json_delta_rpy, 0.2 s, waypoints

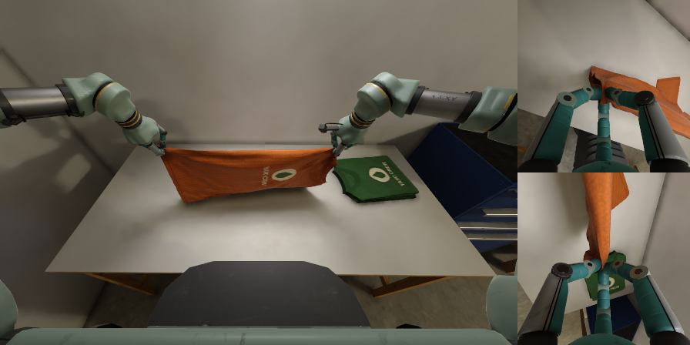R 586 -277 1138, 33 0 -94, 82 -50 29, 0, tips 0 -12 145, 3 4 142, -7 3 144. L 583 348 1139, 34 0 -94, 82 -50 29, 2, tips 0 10 144, 7 -5 143, -8 -5 143. Base. Head 0 48. Camera 106 0 1546, 67 0 -75, 0 -100 0

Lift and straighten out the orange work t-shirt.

{"right": {"position": {"x": -19.6, "y": -0.7, "z": -15.4}, "rotation": {"roll": 0.0, "pitch": 2.1, "yaw": 0.0}, "grip": 0.08, "thumb": {"thumb_x": 0.0, "thumb_y": 19.0, "thumb_z": -11.2}, "index": {"index_x": -17.3, "index_y": -12.2, "index_z": -15.3}, "middle": {"middle_x": 21.4, "middle_y": -11.9, "middle_z": -16.8}}, "left": {"position": {"x": -19.4, "y": 0.4, "z": -15.6}, "rotation": {"roll": 0.0, "pitch": 2.0, "yaw": 0.0}, "grip": 0.08, "thumb": {"thumb_x": 0.0, "thumb_y": -17.6, "thumb_z": -10.2}, "index": {"index_x": -20.7, "index_y": 13.1, "index_z": -16.1}, "middle": {"middle_x": 21.9, "middle_y": 12.8, "middle_z": -17.0}}, "base": {"forward": 0.0, "left": -0.2, "turn_left": 0.0}, "head": {"pan": -0.1, "tilt": 0.0}}
